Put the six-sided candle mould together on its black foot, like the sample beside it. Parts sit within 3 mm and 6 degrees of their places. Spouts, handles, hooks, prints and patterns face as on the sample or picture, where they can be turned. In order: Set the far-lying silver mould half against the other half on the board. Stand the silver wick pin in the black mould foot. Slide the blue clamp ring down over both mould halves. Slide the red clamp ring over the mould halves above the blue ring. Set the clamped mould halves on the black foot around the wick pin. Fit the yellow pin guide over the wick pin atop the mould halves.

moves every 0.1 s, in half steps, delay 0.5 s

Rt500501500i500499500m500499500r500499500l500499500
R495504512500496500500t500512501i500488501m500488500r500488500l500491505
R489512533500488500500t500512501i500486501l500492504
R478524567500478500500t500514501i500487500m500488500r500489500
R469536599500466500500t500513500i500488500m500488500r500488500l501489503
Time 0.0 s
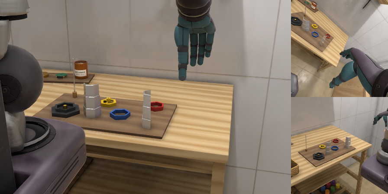C521 R521554431500600500521500598096t515488623i521606624m504606625r487607622l472604602e443459387

R460546625500458500500t500512500i500488500m500488500r500488500l500487502
R454552641500452500500t500512500i500488500m500488500r500489500l500488501
R452554648500450500500t500511500i500488500m500488500r500488500l500493499
R451554650502448499500t500510500i500488500m500488500r500488500l500492499
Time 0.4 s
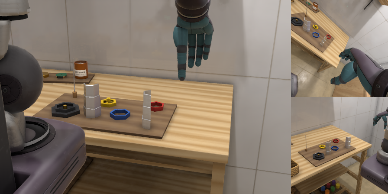C521 R520555434500600500518500598080t515499624i521593625m504595625r487596622l472596607e444459387

R449556651502448499500t500509500i500488500m500488500r500488500l500490500
R449556651502448499500t500509500i500490500m500488500r500487500l500489500
R449556646502450499500t500510500i500495500m500494500r500494500
R452556639502452501500t500504500i500497500m500495500r500495500l500495500
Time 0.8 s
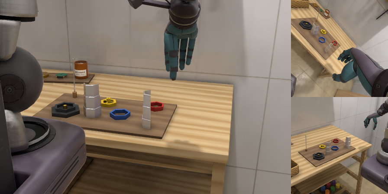C521 R514562453500600499496501600050t515514625i521578625m504580625r488581622l473580610e452460391

R459558614502460501500t500504500m500497500l500497500
R471562579502472499500t500504499i500496499m500498499
R483552542t501513496i500492498m500496498
R492532517t500501500i500501500m500499500
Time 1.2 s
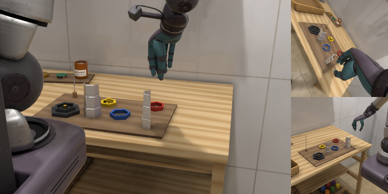C521 R506571476500600499468501595024t515526625i521563626m504565626r487565622l473568609e466464402

R495514506i500503501m500500501
hold
Rm500501500
hold
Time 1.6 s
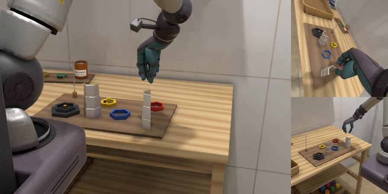C521 R501580494500600499449500586014t515532624i521560625m504562625r487563622l473564609e477472415

hold
hold
hold
R499498496
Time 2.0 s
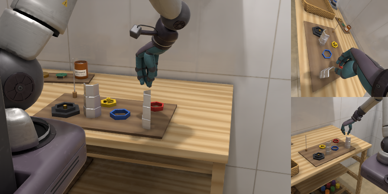C521 R500583495500600500448500585014t515532624i521561626m504561625r487562622l473564609e479474418

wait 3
R501516498
R503534497
R503548497
R501550498501500502500
R499536498
R499520496
R499508498500500500500
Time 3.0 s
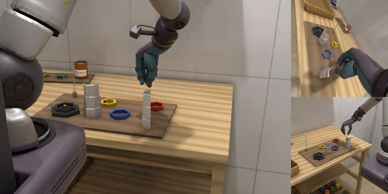C521 R500583495500600500448500585014t515532624i521561626m504562625r487562622l473564609e479475418

hold
R499500498
hold
hold
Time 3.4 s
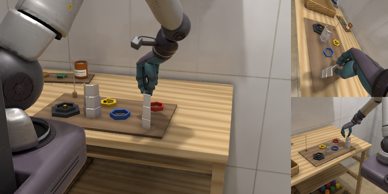C521 R500591495500600500448500585014t515532624i521561626m504562625r487562622l473564609e484478420

Rt500505500i500494500m500495500r500494500l500495500
hold
Rt500505500i500494500m500495500r500494500l500494500
Rt500505500i500494500m500495500r500494500l500494500
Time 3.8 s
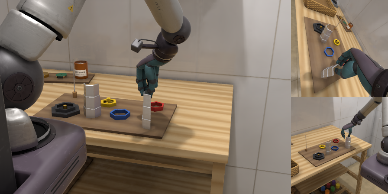C521 R500592495500600500448500585014t515532624i521561626m504562625r487562622l473564609e484478420

Rt500504500i500494500m500495500r500494500l500494500
Ri500498499m500495500
Rt501507498i499495498m500500499r500495499l500495500
Rt501514494i499493496m500499498
Rt502520492i499492496m500498498
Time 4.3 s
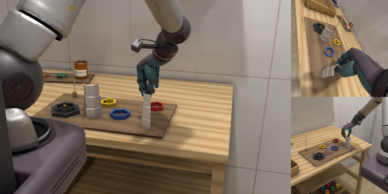C521 R500592495500600500448500585004t515537624i521556626m504556625r487556622l472558609e484478420

Rt503518493
R496490501500502500500i499489496m501494498r500499500l500499500
R496474507500508500500t502516494i500488496
R490464522500522500500
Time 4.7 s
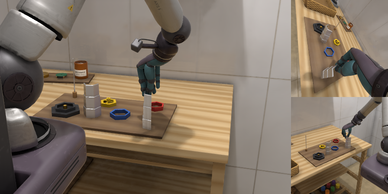C521 R500592495500600500448500585000t515538625i521552626m504553625r487549622l472552610e484478420

R483460541500542500500
R475464557500558500500
R469468570500570500500
R463470573500574500500
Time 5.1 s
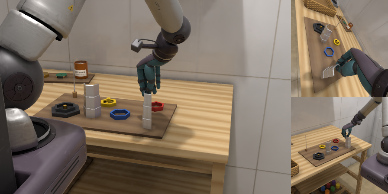C521 R500591495500600500448500586000t515540624i520554626m504554625r487547621l472550610e484478420

R455476572500578500500
R452480562502574499500
R451486552501566498500
R458488540501552498500
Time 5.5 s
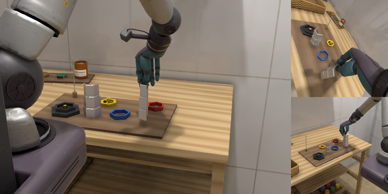C521 R498586502499600500468500595000t515540624i522553626m505554626r487547621l472549610e478475420

R466492527502538499500
R469496522502534499500
R464500519500538500500
R450504521500548500500
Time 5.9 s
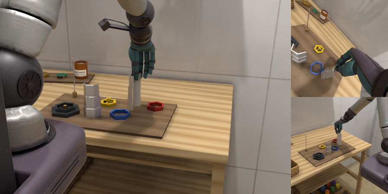C521 R491583513499600499508501600000t515540624i522553626m505554626r487547621l472549610e465472426

R436506523500558500500e322546547
R427508520500566500500e300568543
R421512515501572498500t503517494m500494497e285594535
R417516508501576498500
